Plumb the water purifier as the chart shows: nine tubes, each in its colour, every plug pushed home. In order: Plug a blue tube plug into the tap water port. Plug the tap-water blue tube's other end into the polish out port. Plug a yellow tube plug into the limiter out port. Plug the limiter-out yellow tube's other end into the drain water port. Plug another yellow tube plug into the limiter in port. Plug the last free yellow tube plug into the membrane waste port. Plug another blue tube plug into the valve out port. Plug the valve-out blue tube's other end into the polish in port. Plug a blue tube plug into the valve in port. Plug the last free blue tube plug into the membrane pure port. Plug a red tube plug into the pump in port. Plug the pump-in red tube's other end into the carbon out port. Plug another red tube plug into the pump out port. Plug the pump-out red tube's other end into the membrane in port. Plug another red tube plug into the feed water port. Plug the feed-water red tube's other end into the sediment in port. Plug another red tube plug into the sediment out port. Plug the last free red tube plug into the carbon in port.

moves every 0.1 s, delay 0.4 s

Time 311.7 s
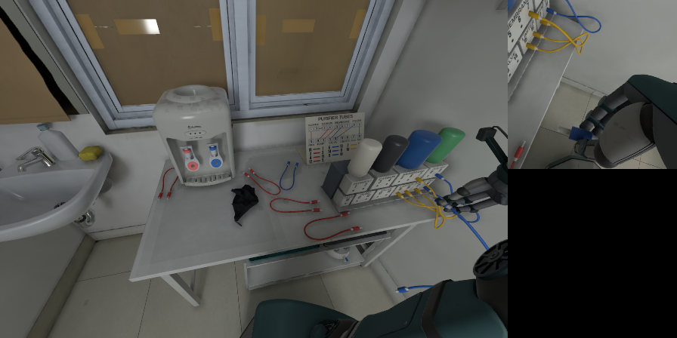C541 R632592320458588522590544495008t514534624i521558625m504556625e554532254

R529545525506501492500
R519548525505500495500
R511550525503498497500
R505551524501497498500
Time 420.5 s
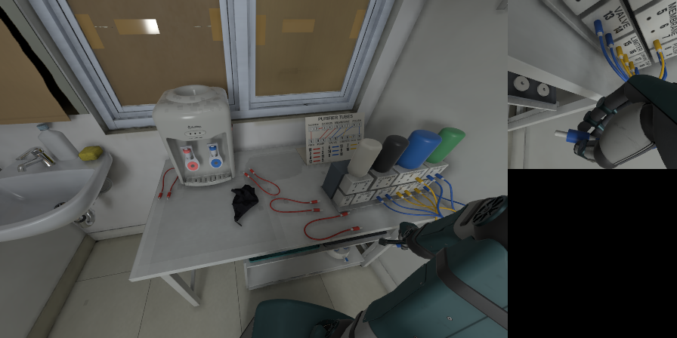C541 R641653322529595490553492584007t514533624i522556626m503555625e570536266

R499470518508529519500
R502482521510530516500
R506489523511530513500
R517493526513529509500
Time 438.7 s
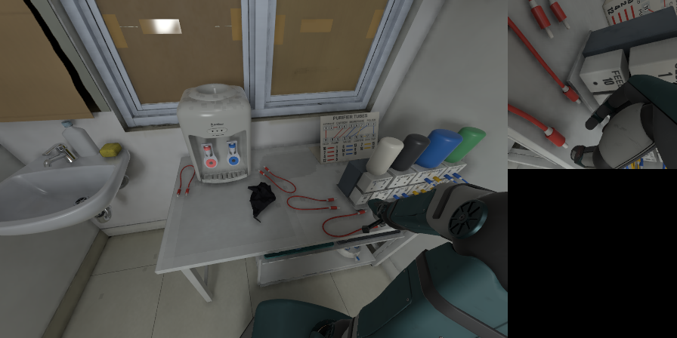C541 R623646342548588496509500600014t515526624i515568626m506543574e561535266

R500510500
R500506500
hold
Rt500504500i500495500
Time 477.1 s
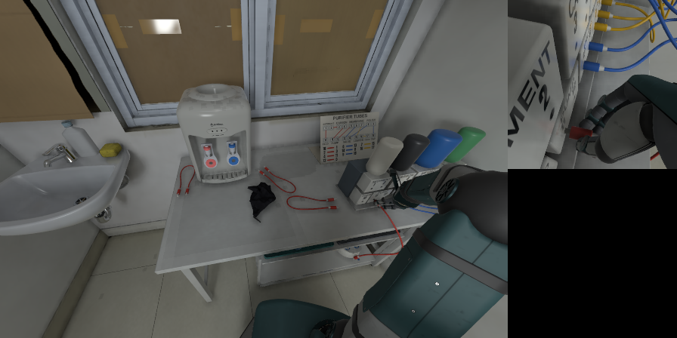C541 R637649363469584546594535500007t514538624i522560626m504559626e578544283

hold
R497499505501499499500
hold
hold
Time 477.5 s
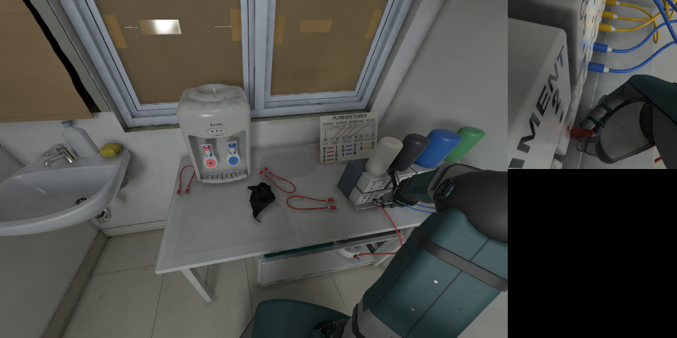C541 R637649365469584545594535501007t513538624i522561626m504559626e578545284

R497499506
hold
hold
hold
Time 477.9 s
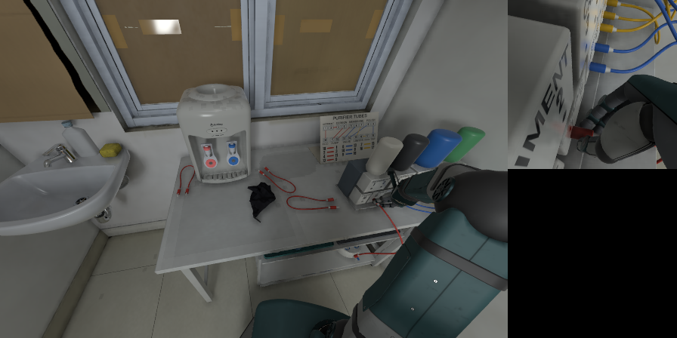C541 R637649365469584545594534501007t513539624i521561626m504560626e578545284

hold
R497499505
R498499502500500500500
R500499498
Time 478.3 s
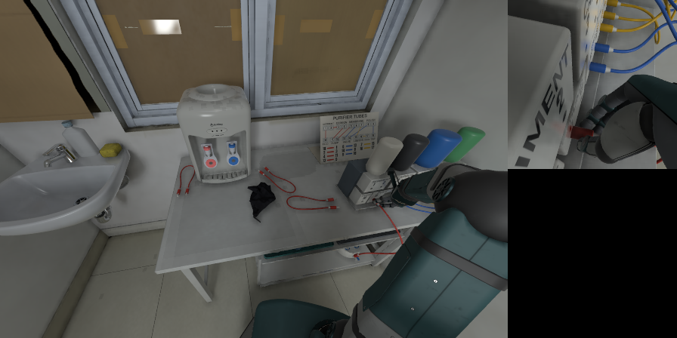C541 R637649365469584545594534501007t513539624i521561626m504560626e578545284

R499499498
R500499498500500500500
hold
hold
hold
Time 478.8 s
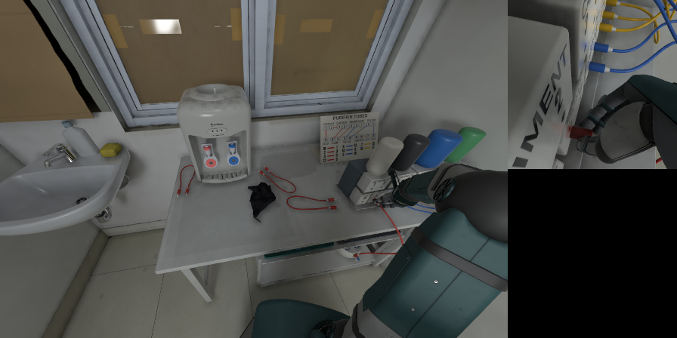C542 R637649364469584545594534500007t514538624i522561626m504559626e578545283

R500500500 B500500500
hold
R500499499
hold
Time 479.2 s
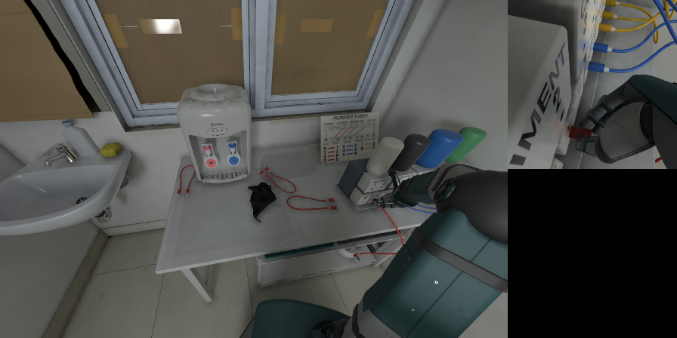C542 R637649364469584545594534500007t515538624i522561626m504559626e578545283

R500500500
hold
hold
hold
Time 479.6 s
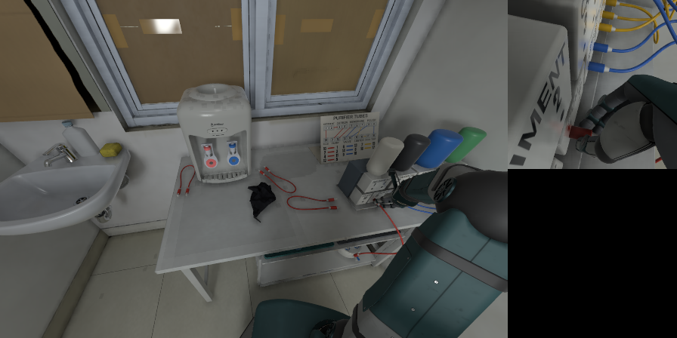C542 R637649364469584545594534500007t515538624i522561626m504559626e578545283

hold
R500499499t503522490i498484493m500492496
R500498498t502510496i499491497m500497498
R502492497500501500500t501492499i499505499m500508499
R506484493t500493500i500502500m500504500
R513480482495497499500t500485501i500509500m500510500
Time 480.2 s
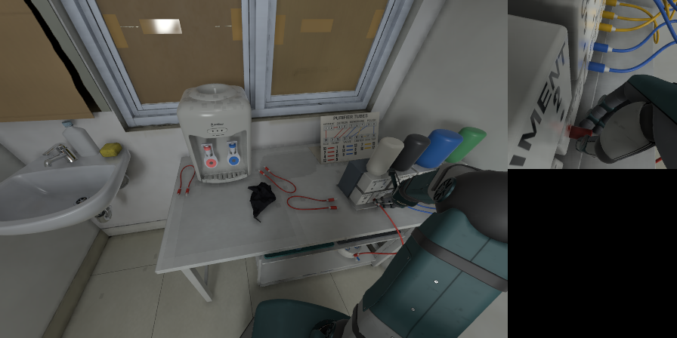C541 R637649364469584545594534500007t515538624i522560626m504559626e579545284

R519484470489492500500t500490501i500507500m500507500
R523489460485488501500t500494500m500504500
R526494454484485502500t500499500i500501500
R527500450484484503500
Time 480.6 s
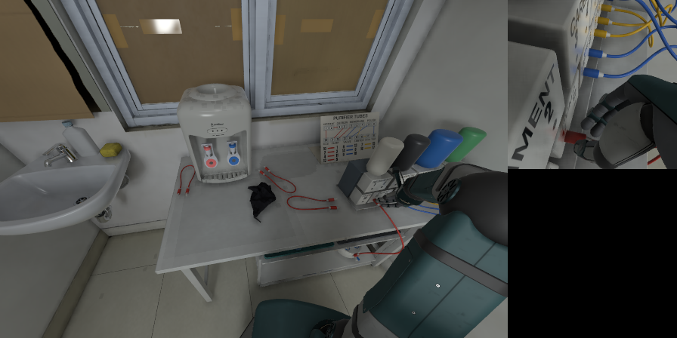C541 R639644362470584545594534500017t515532624i521563626m504564625e578544282

R526508448486484503500
R521520450491488501500
R515532455495493499500
R509543461499497496500
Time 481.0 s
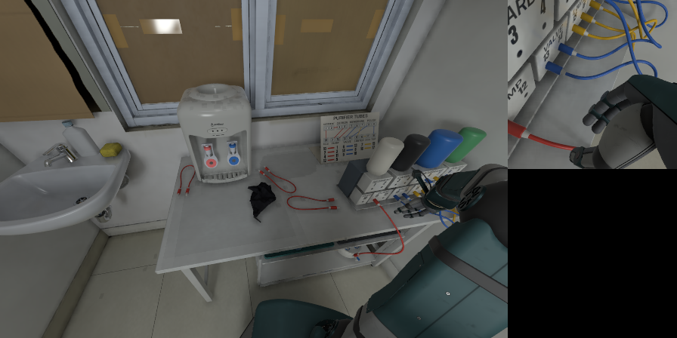C541 R649641344463591519593536510031t515524624i521569625m504569625e580543277

R505550465501500493500
R502552467503502492500
R502552468503503492500
R502552468502503492500
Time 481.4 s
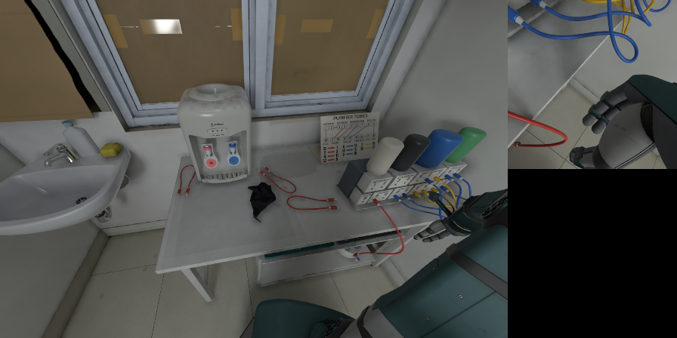C541 R656651323460592503590539519030t515524625i521569626m504569625e587545274

R502552468502503492500
R501552468502503491500
R501552468502503491500
R502552468502504491500
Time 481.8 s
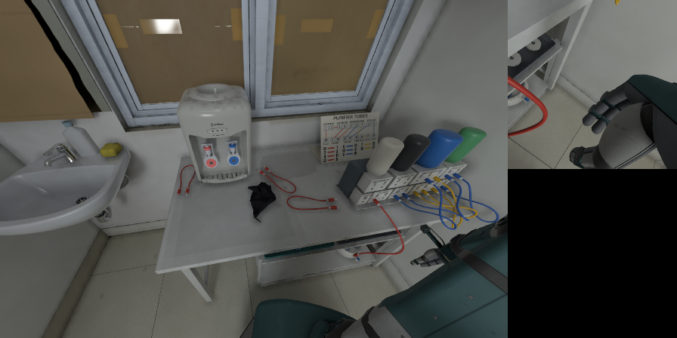C541 R658674310471595507594528518030t515524625i521569626m504569625e593548272

R502553469501504491500
R501553469501504491500
R500552471500502490500
R493546481497494486500
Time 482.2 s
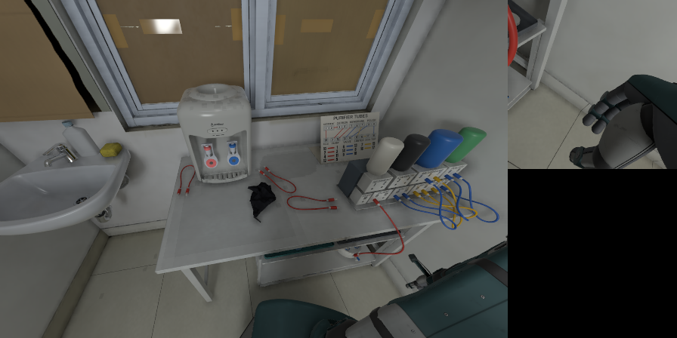C541 R658696297483598510598516514030t515524625i521569626m504569625e606557272

R485536494493485483500
R478518511490478481500
R474501524488474481500
R472492531487472482500
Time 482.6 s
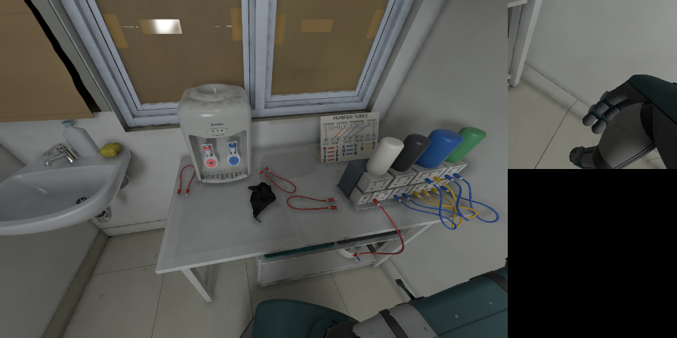C541 R659718285497599511599502511030t515524625i521569626m504569625e621576270

R471489534487472482500
R471488535488472481500
R470488535488472480500
R470488536489473479500
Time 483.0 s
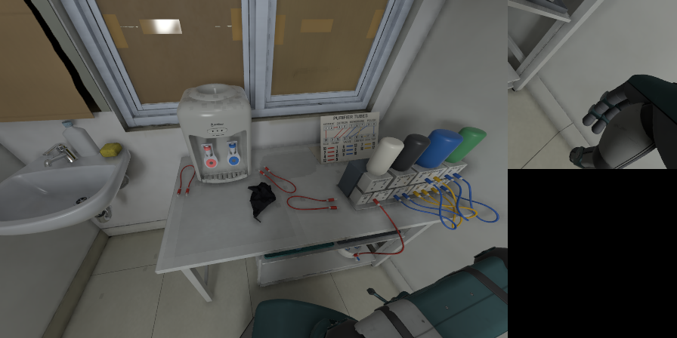C541 R650724290523597498587481545030t515524625i521569626m504569625e625590276

R471488536489474478500
R470489535490474477500
R470489534491476477500
R475491528493480480500
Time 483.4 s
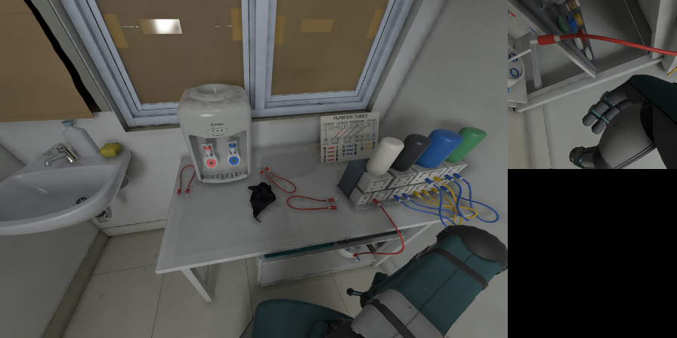C541 R639718304551586496554472580030t515524625i521569626m504569625e620593291

R481493522495485484500
R490496513498492491500
R496499505
hold
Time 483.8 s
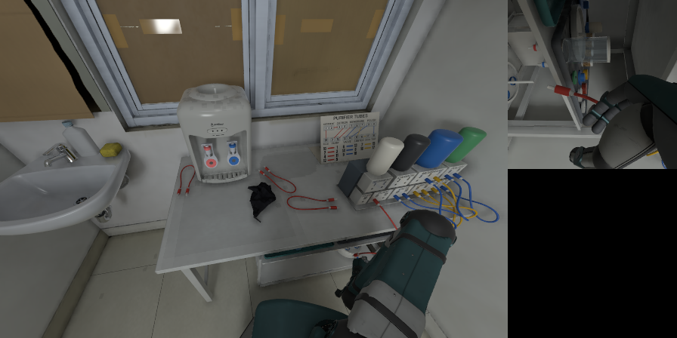C541 R628712318576564508512475596030t515524625i521569626m504569625e611599306

hold
hold
hold
R500508510500499502500
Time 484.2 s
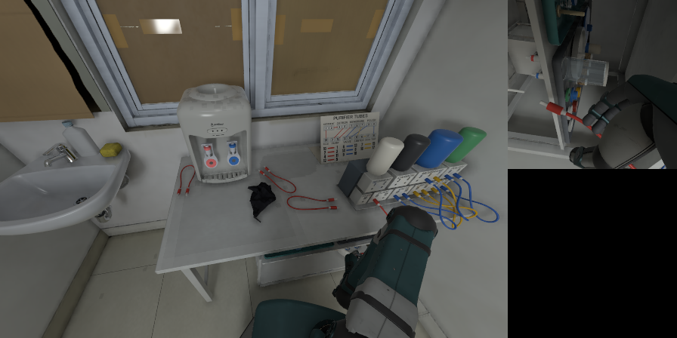C541 R624711323582556514500477597030t515524625i521569626m504569625e607602311

R500516521501498505500
R501522530501497507500
R504524533501498507500
R511520526501500505500
R516513515501502503500
R516507507
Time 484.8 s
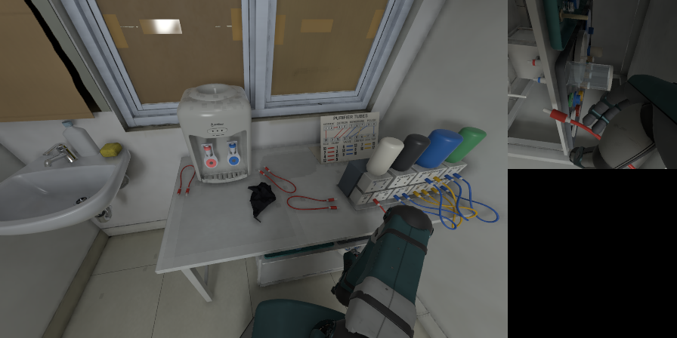C541 R624714327580558515499476597030t515524625i521569626m504569625e605603313

R512503503500502501500
R506501501
R502500500
hold
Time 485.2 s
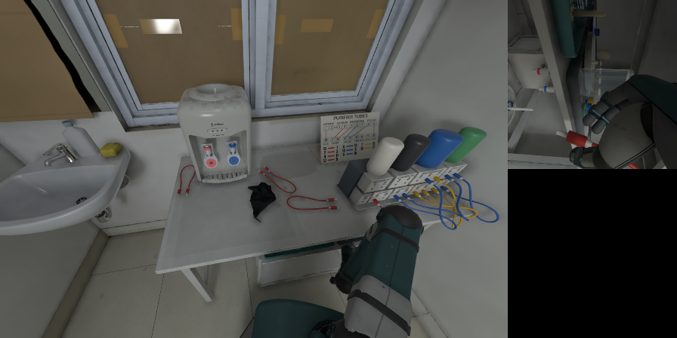C541 R629723338575564516500475597030t515524625i521569626m504569625e604607315

hold
R500500501499499499500
R501501502498499498500t500506500i500494500m500495500
R501501501499499498500
Rt500506500i500494500m500495500
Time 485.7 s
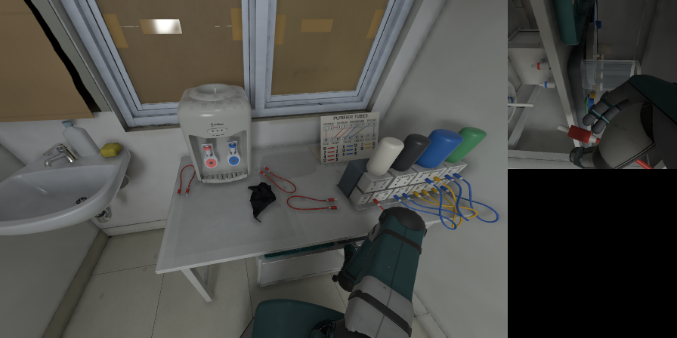C541 R632724339575564515502475597030t515524625i521569626m504569625e605607314

Rt500505500i500494500m500495500
Rt500504500i500494500m500495500
Rt500505500i500494500m500495500
Rt500501500i500497500m500495500
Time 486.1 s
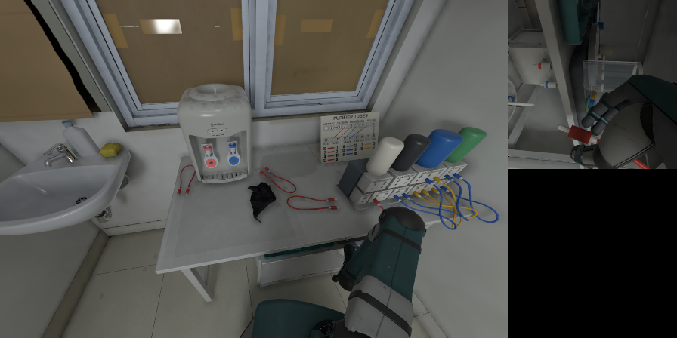C541 R633724339576563515501476597022t515528625i521565626m504566625e605607314

Ri500499499m500495500
Rt500500499m500495500
Rt500503499i500497499m500499499
Rt500508498i500495499
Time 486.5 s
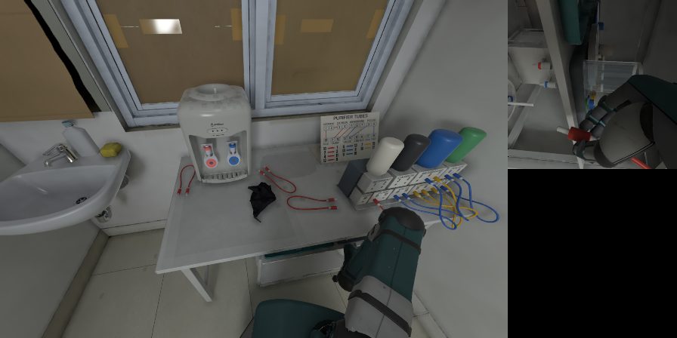C541 R633724339577563515501476597012t515532625i521559626m504560625e605607314

Rt501511498i499493499m500499499
Rt501510498
Rt501508498i499494498m500497499
hold
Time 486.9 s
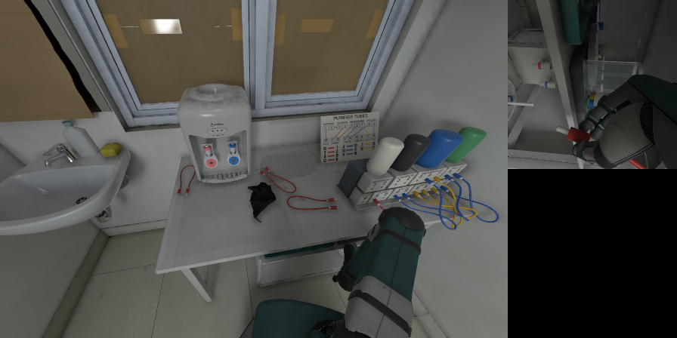C541 R633724339577563515501476597011t515531625i521558625m504556626e605607314

Rt501507498
Ri500495498
Rm501498499
hold
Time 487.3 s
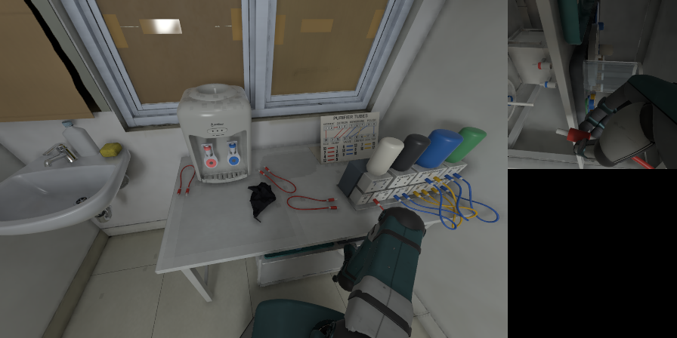C541 R633724339577563515501476597009t515533625i521558626m504557625e605607314

R500499499t501509498i499494498
R499494494500502502500t501512496i499492497m500497498
R497487486500503505500t502513496i499491497m500496498
R496480478499505507500
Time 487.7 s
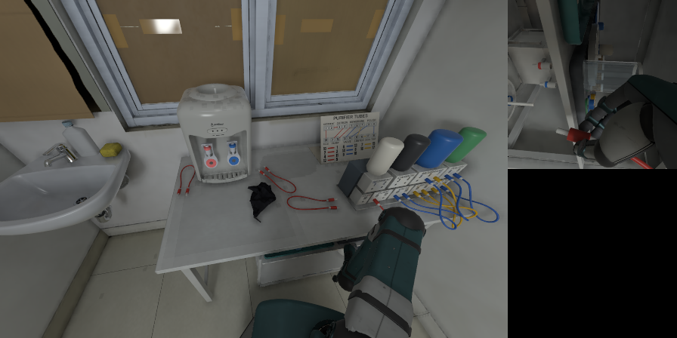C541 R633724339577563515501476597009t515533625i521558626m504556625e605607314

R496475474499507509500
R498470473499508511500t502513496i500490497
R502465475499510513500t502515495i500489496m500495498
R508459480499512516500t502517495i499488496
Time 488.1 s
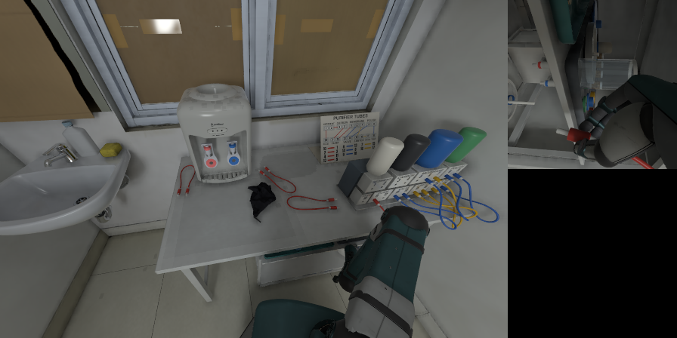C541 R632721336575565513504476597009t515534625i521558626m504556625e605604313

R514455485498513518500t502517494
R517450491498514519500
R516447495499514519500t502518494m500494498
R512446497499513517500
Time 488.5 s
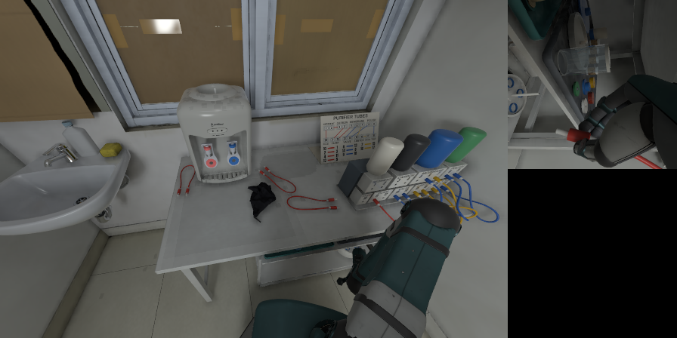C541 R630709325564577504519479596008t515534625i522557626m504556625e606585305

R508445498499511515500
R503445499499509513500
R499445499500508511500
R496446500500507509500
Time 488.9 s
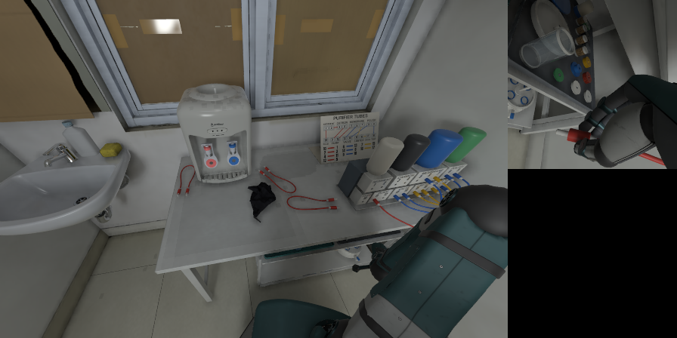C541 R635689320541591492542489590008t514534624i521557626m504556625e594556288

R494447500500506508500
R493447501499506508500
R494447501500507509500
R495447504501510510500
